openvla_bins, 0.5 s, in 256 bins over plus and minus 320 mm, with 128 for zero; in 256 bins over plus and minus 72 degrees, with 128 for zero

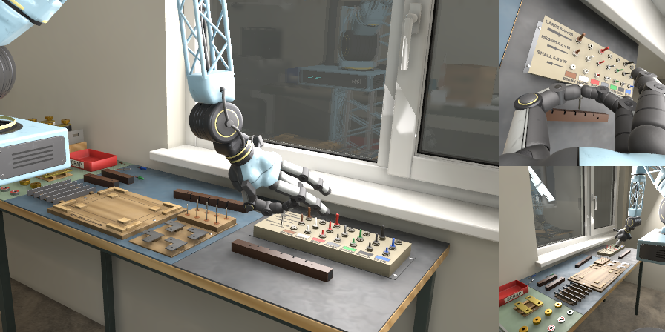R 80 97 1167, 53 67 52, 83 -28 -48, 0, tips 0 -14 158, 30 95 176, 0 8 160, -30 95 176. Camera 509, 2 -96 -27

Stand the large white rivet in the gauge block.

163 119 147 153 185 128 0 128 128 128 128 128 128 128 128 128 128 128 128
